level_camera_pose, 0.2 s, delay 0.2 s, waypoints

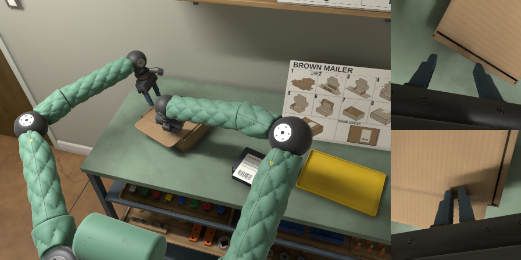R -170 1076 1025, -1 95 32, 93 12 -34, 10. L -266 1084 1239, 24 96 -11, -36 -2 -93, 62. Base. Camera 2100, -5 73 69, 100 7 0
R457769506499595532593512466010 L434771560524596489464498407062 B500500500

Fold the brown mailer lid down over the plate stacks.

R457770506499595531593512466005 L434768560523597489460499408061
